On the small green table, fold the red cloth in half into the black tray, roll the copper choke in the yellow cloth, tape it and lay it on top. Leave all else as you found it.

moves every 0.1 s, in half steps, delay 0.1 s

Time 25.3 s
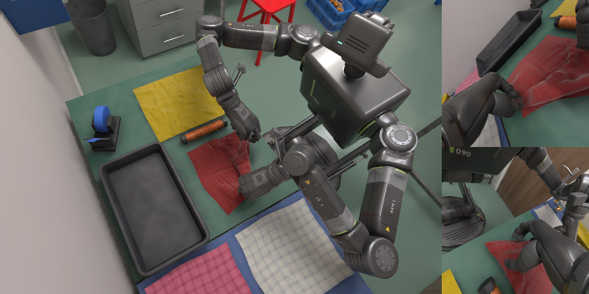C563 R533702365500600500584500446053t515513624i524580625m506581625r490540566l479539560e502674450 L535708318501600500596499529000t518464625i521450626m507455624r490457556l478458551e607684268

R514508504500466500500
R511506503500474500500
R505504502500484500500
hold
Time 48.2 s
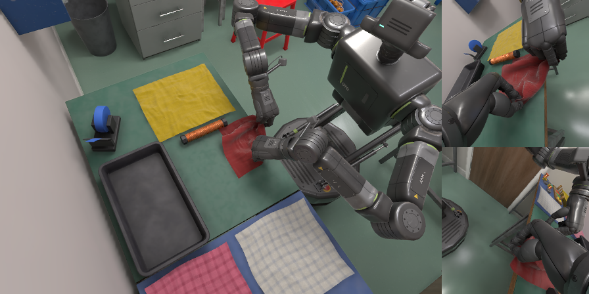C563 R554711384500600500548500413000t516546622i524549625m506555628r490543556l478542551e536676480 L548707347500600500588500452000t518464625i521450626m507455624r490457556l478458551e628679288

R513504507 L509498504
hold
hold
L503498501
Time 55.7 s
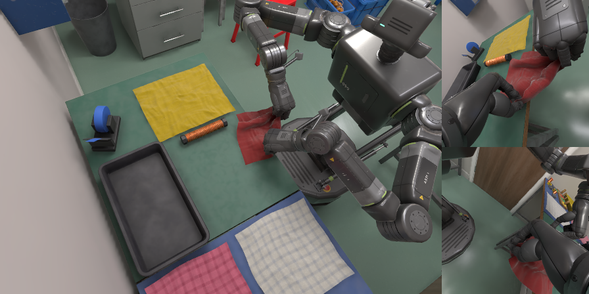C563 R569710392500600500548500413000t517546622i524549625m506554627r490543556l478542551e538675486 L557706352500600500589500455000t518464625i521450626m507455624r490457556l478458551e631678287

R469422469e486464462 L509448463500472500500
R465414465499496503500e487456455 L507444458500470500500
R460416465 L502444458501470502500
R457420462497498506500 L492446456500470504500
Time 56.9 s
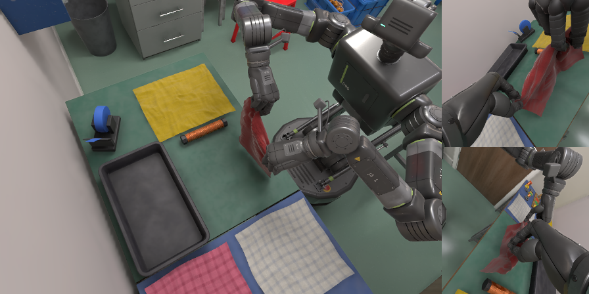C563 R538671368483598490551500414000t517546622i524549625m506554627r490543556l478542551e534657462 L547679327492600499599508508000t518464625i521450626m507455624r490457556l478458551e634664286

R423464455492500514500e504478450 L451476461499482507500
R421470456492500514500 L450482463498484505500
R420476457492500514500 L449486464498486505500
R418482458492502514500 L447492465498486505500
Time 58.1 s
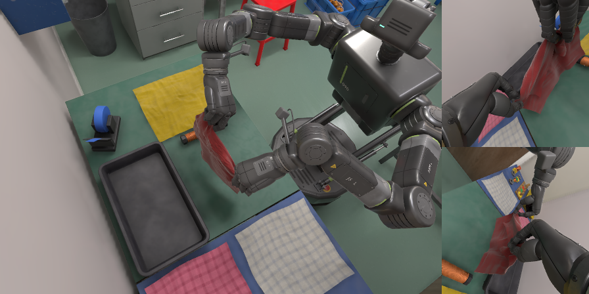C563 R505661348467592481551501414000t517546622i524549625m506554627r490543556l478542551e539650437 L525674311486599496594515530000t518464625i521450626m507455624r490457556l478458551e623660293

hold
hold
hold
hold
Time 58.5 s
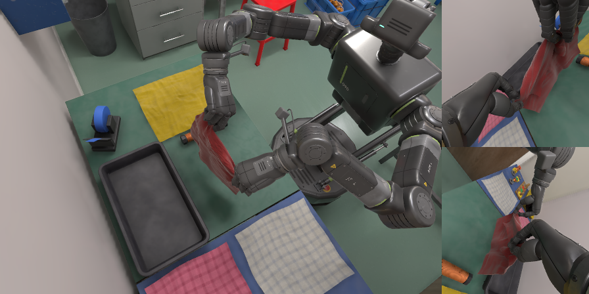C563 R505661348466592481551501414000t517546622i524549625m506554627r490543556l478542551e539650437 L525674311485599496594515530000t518464625i521450626m507455624r490457556l478458551e623660293

hold
hold
hold
hold
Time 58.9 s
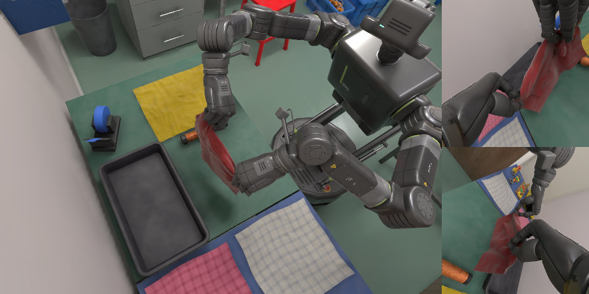C563 R505661348466592481551501414000t517546622i524549625m506554627r490543556l478542551e539650437 L525674311485599496594515530000t518464625i521450626m507455624r490457556l478458551e623660292

R503500505
R511512508500504496500 L514506504499500498500
R521526509502506492500e492514518 L524512507500500496500e511500492
R532544512505508488500e488522529 L536520512501500493500
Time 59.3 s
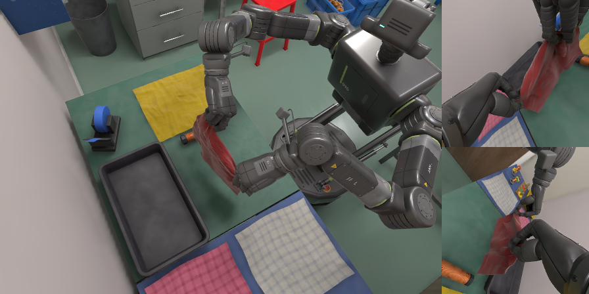C563 R506662348467592481551500414000t517546622i524549625m506554627r490543556l478542551e538651438 L526674312486599496594515530000t518464625i521450626m507455624r490457556l478458551e623661292

R542556514506508485500 L543524513502500492500
R547566515508510485500 L548526517502500492500
R550566516508510482500 L549526519502500492500
R552562520508512482500 L551528522502502492500
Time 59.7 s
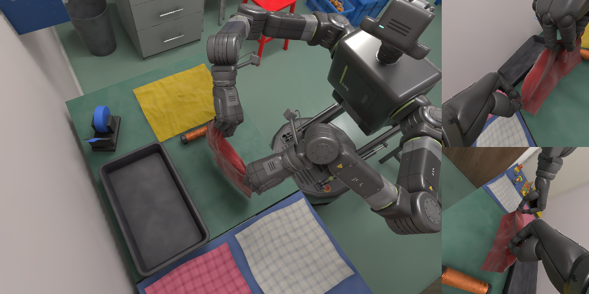C563 R514675351475596488545500411000t517546622i524549625m506554627r490543556l478542551e536656444 L534679314491600497595509530000t518464625i521450626m507455624r490457556l478458551e627662289

R554558523507512483500 L552530524502502492500
R557554526507514483500 L556532528502500492500
R557548530505514484500e495522541 L560534531
R559546534505516484500e496518543 L561536533502500495500
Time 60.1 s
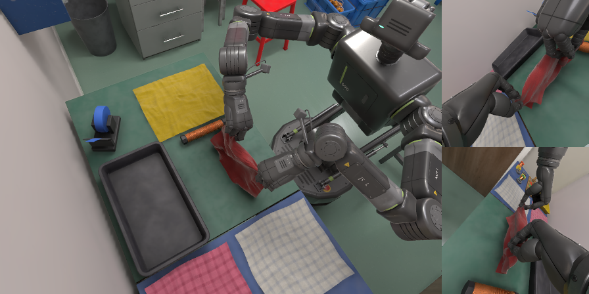C563 R525686355486599494537500407000t517546622i524549625m506554627r490543556l478542551e534662451 L545686319496600499595504530000t518464625i521450626m507455624r490457556l478458551e632665286

R559544536505516484500e498518547 L562536535502500495500
R559544536506516485500 L561538533502500495500
R558542535504514486500 L558536532
R560544535503514489500 L557536530501500497500e523510492
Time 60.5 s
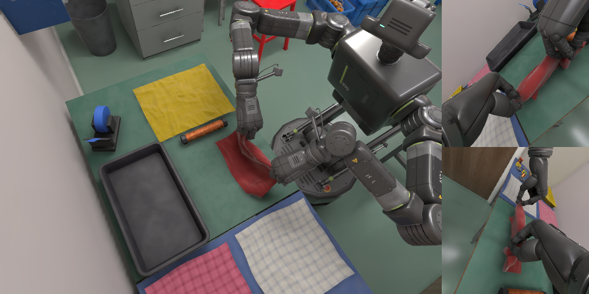C563 R537695363495600498527500404000t517546622i524549625m506554627r490543556l478542551e533666460 L557694326498600500595502530000t518464625i521450626m507455624r490457556l478458551e638668284

R560546535502514492500 L555538529
R560544535503514496500 L552538529501500497500
R558544535501512497500 L548538526
R550538530500510500500 L539534522
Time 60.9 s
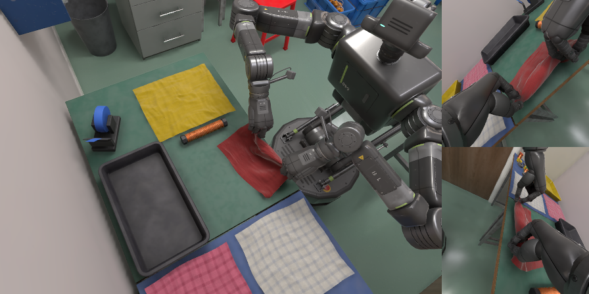C563 R547704369500600500519500402000t517546622i524549625m506554627r490543556l478542551e534669468 L566701331499600500595501530000t518464625i521450626m507455624r490457556l478458551e643671282

R540528524500508500500 L529526516
R524514514 L518514508
hold
hold
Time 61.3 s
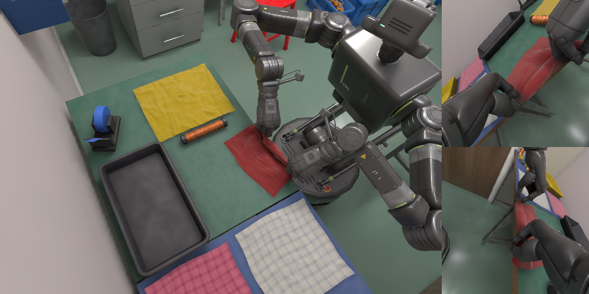C563 R555710373500600500513500401000t517546622i524549625m506554627r490543556l478542551e534672473 L572706334500600500595500530000t518464625i521450626m507455624r490457556l478458551e645673281

hold
Rt502520490i495487494m499486491r500500501l500500501
Rt500503498i499500499m500498496r500498503l501498502
Rt498483502i501514500m500513499r500499505l501497505
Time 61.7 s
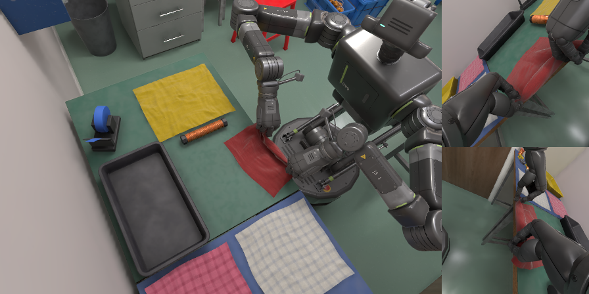C563 R555710373500600500513500401000t517546622i523551626m507554627r490543557l478542551e534672473 L572706334500600500595500530000t518464625i521450626m507455624r490457556l478458551e645673281

Rt497477503i501516500m499515499r500499505l501498507
Rt498475502i500516500m499517499
Rt499488501i499510500m499509500r500500502
Rt500497500m500503500r500500502l500500502
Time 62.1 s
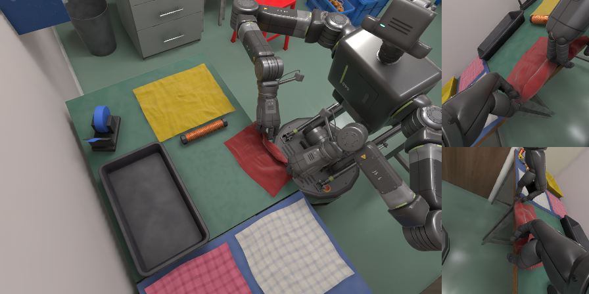C563 R555710373500600500513500401032t515523624i524568626m506571625r490541562l479539558e534672473 L572706334500600500595500530000t518464625i521450626m507455624r490457556l478458551e645673281

Rr500500502
Rm500499500r500500502
Rm500499500
Rr500499501
Rr500499501
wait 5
R502498504
hold
hold
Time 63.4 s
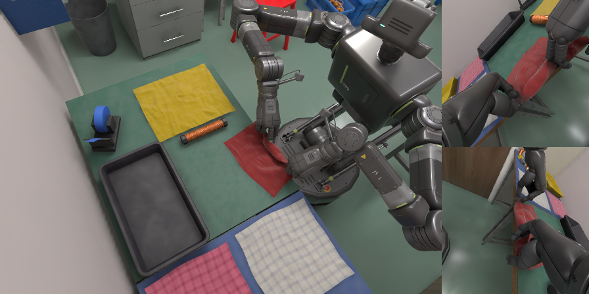C563 R555710373500600500513500401034t515522625i524571626m506572625r490540566l479539560e534672473 L572706334500600500595500530000t518464625i521450626m507455624r490457556l478458551e645673281

hold
R501484502500508500500t500498500i500503500m500502500
R499470503500516500500t500492500i500508500m500508500
R495456503498528501500t500487500i500513500m500513500e502464504
R489452504500536500500t500486500i500513500m500513500e502464499
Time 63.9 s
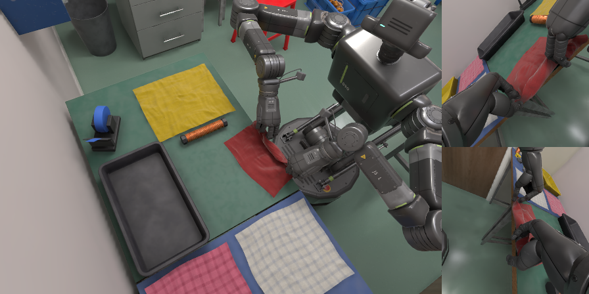C563 R555708374500600500510500401037t515521625i524573626m506573625r490540566l479539560e534670473 L572706334500600500595500530000t518464625i521450626m507455624r490457556l478458551e645673281

R479460500500540500500t500491500e502468495
R475474496500542500500
R468486492500542500500 L501498502
R467494490500542500500
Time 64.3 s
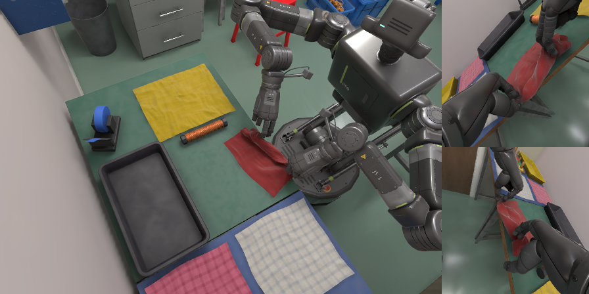C563 R551700373500600500482500402066t515507625i524587626m506587625r490540566l479539560e535664473 L572706334500600500595500530000t518464625i521450626m507455624r490457556l478458551e645673281

R465500490500542500500
R465502490501542502500
R463502491501542502500
R465502490500542500500
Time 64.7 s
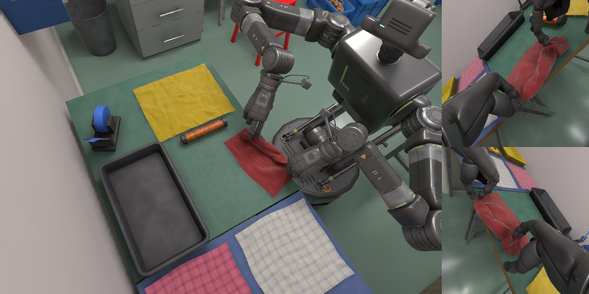C563 R544700371500600500455500411066t515506625i524587626m506587625r490540566l479539560e534662469 L572706334500600500595500530000t518464625i521450626m507455624r490457556l478458551e645673281

R465502490500542500500e498490471
R466502491500540500500e500486470
R471500493501532502500
R481500494501524502500
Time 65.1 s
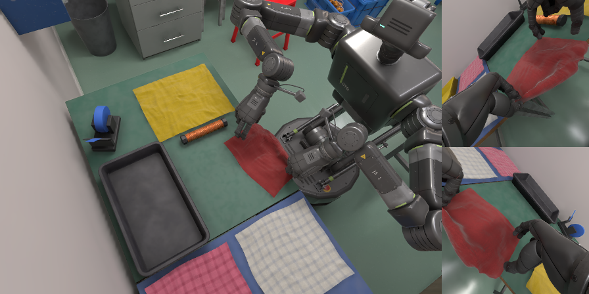C563 R537701369501600500431501427066t515506625i524587626m506587625r490540566l479539560e534660464 L572706334500600500595500530000t518464625i521450626m507455624r490457556l478458551e645673281

R492500498
hold
R501498502
hold
hold
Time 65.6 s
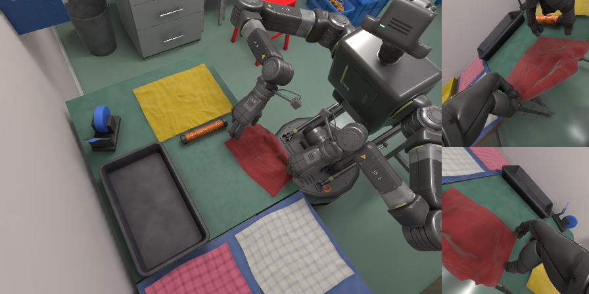C563 R534701368500600501424501435066t515506625i524587626m506587625r490540566l479539560e534659461 L572706334500600500595500530000t518464625i521450626m507455624r490457556l478458551e645673281

R503512494
R506526485
R508536482
R506536485
R505532493
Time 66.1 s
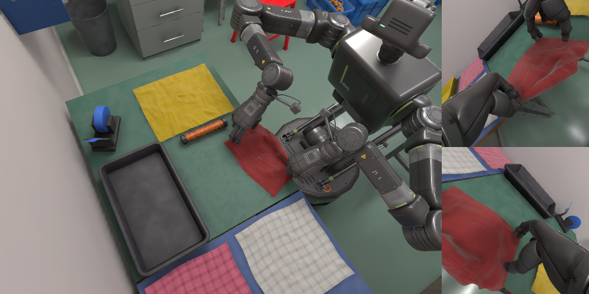C563 R535706366500600501424501435066t515506625i524587626m506587625r490540566l479539560e534662459 L572706334500600500595500530000t518464625i521450626m507455624r490457556l478458551e645673281

R502526499
R503514501
hold
R501506502
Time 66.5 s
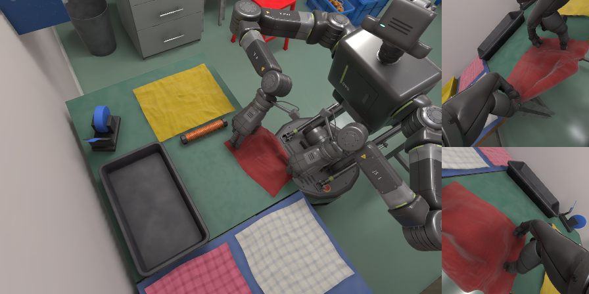C563 R535710364500600500424500435067t515506625i524587626m506587625r490540566l479539560e533664457 L572706334500600500595500530000t518464625i521450626m507455624r490457556l478458551e645673281

hold
Rt501501500
R496506500 L495498498
R485506494 L482498492
R473506488i501501499 L468500483
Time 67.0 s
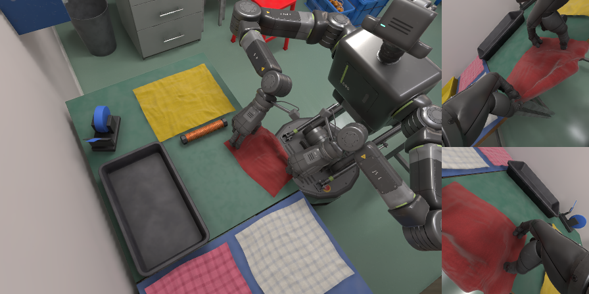C563 R535710364500600500424500435067t515505624i523586626m506587625r490540566l479539560e533665457 L572706334500600500595500530000t518464625i521450626m507455624r490457556l478458551e645673281

R458506482500502500500t501503500i501503499m501502501e500504487 L458502477
R453506480i500505500e500500487 L453502476
R452506478t500504500i500503500 L452502474500500500500
R452504478500500500500t500503500i500503500m500507502 L450500475e483496507
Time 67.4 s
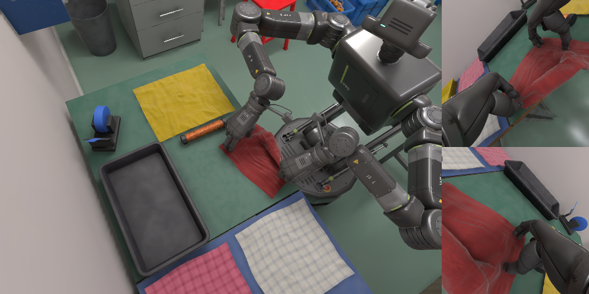C563 R529710361500600500424500435064t516505624i524586625m507582624r490540566l479539560e533665455 L565707330500600500595500530000t518464625i521450626m507455624r490457556l478458551e643674282

R452504478m499508501 L452500474
R452504478i500503500m499509501 L452500474
R453506480t499500500i500501500m499510501 L453502476
R452504478 L450500475
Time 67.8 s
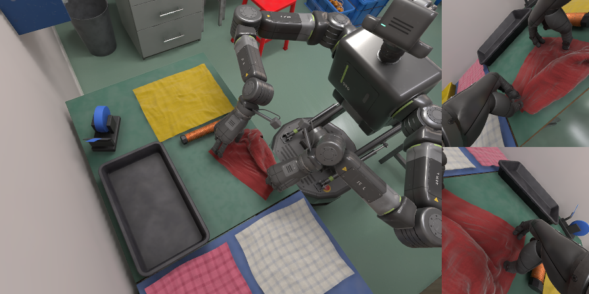C563 R520710356500600500424500435064t516507624i524589625m506584625r490540566l479539560e534665452 L555707325501600500595499530000t518464625i521450626m507455624r490457556l478458551e639674283

R452504478i500499500m500510501 L450500475
R455504481 L455502477
R462506484i499499500 L464500481
R472504490m500509501 L475498488
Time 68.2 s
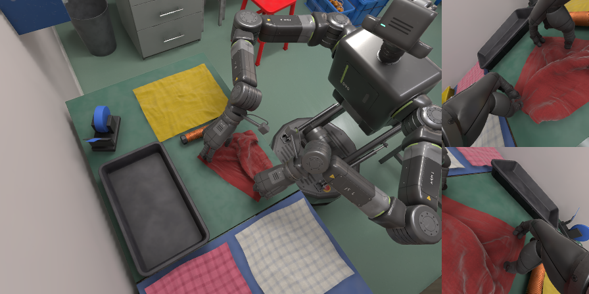C563 R511710351500600500424500435066t515507624i524588625m506587625r490540566l479539560e534666447 L545708319501600501595499530000t518464625i521450626m507455624r490457556l478458551e634675285

L488498495
hold
hold
Rm500507501
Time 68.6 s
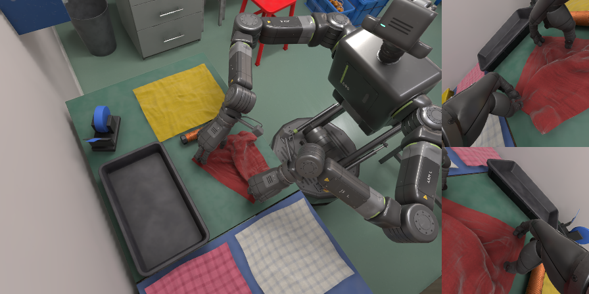C563 R507710350500600500424500435067t515506624i523587625m506588625r490540566l479539560e534667445 L542708317500600500595500530000t518464625i521450626m507455624r490457556l478458551e633675286

Ri501500500
Rm499506501
R499492503m499506501
R503478505m499506501
R518466515t500499500m500504501e500478512
R538462527m501496500
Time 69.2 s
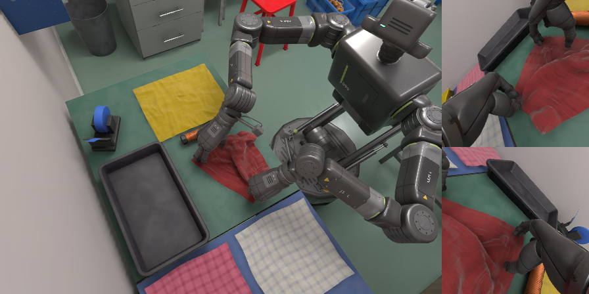C563 R507709350500600500424500435069t515507624i524587625m506594626r490540566l479539560e534666445 L542709317500600500595500530000t518464625i521450626m507455624r490457556l478458551e633675286

R552472538m501494499
R556484540m500494499 L501496502
R546494534
R534496525
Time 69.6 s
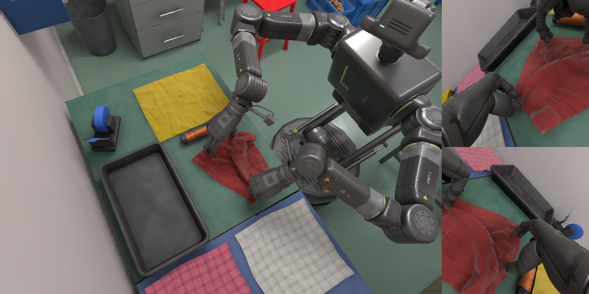C563 R516704356500600500424500435067t515506624i524587625m506589625r490540566l479539560e534662452 L542708317500600500595500530000t518464625i521450626m507455624r490457556l478458551e633675286

R519496515
hold
R504498503
hold
